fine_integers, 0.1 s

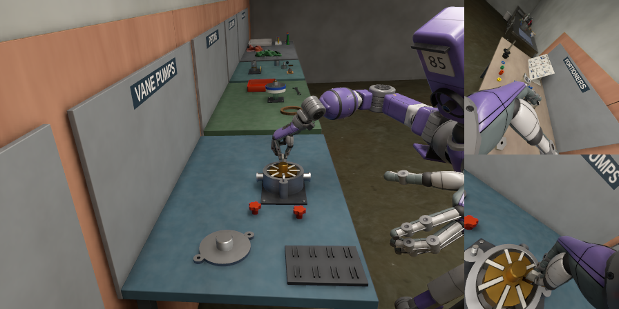R 560 -372 115, 3 -5 -100, 99 -14 4, 4, tips 14 36 125, 24 53 126, 7 56 125, -10 42 58. L 400 406 397, 95 -20 -22, -13 -95 29, 96, tips 15 12 123, 21 -106 124, 4 -106 125, -13 -107 122. Base. Camera 572 873 698, 13 -90 -42, -99 -12 -6
56014,-37225,11466,23261,20239,-122,359,1422,3567,12512,2360,5252,12625,670,5601,12513,-977,4186,5759,39961,40577,39740,22297,1032,17300,9600,1503,1196,12309,2111,-10564,12424,395,-10617,12530,-1256,-10692,12153,0,0,0

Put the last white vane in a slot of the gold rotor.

56010,-37242,10686,23501,20082,-157,0,1789,4668,12210,2310,5031,12452,646,5272,12332,-972,4111,5836,39962,40584,39739,22296,1032,17300,9600,1501,1196,12309,2112,-10563,12425,394,-10616,12531,-1257,-10692,12153,-11,-19,-1
